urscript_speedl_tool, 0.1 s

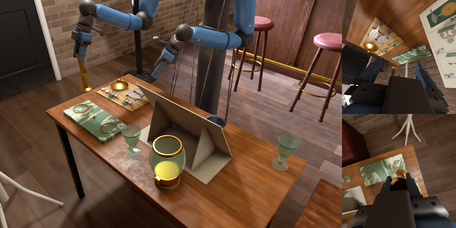R -429 519 1152, -29 93 -24, -65 0 76, 39. L -62 572 1128, -56 83 3, -7 -1 -100, 94. Base. Camera 1551, 1 59 80, 100 -2 0

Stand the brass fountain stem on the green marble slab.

speedl(in_tool([0.041, -0.211, 0.100, 0.15, 0.00, -0.39]), a=5) # right
rq_move(173) # right
speedl(in_tool([0.000, 0.000, 0.000, 0.00, 0.00, 0.00]), a=5) # left
rq_move(0) # left
set_base([0.000, 0.000, 0.00])
